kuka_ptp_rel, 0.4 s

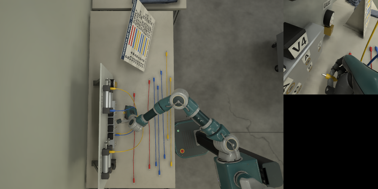R joints 96 57 -123 86 -118 69 -29, 597 -419 49, 40 12 -91, -20 -96 -21, 0, tips 17 36 106, 19 57 109, 7 45 63, -10 41 57, -20 38 54. Torso joints 727. Camera 467 -437 1320, -1 -7 -100, -98 18 0

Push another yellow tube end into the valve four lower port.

PTP_REL {A1 -1.18, A2 -3.29, A3 1.07, A4 -6.29, A5 3.22, A6 -0.43, A7 -3.53}
